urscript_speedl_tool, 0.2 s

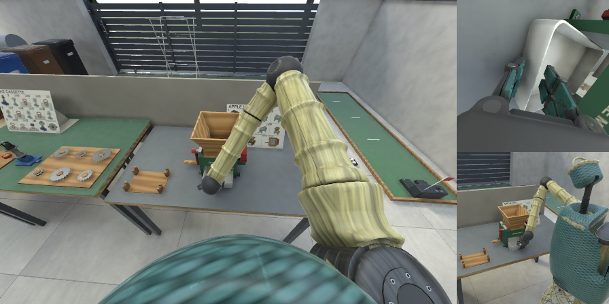R -64 748 481, 4 82 56, 6 -57 82, 38. Base. Head -19 46. Camera 791, 0 72 70, 100 0 0

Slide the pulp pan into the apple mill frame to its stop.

speedl(in_tool([0.000, 0.052, 0.033, -0.06, 0.00, 0.00]), a=5)
rq_move(168)
set_base([0.000, 0.000, 0.00])
set_head([0.00, 0.00])
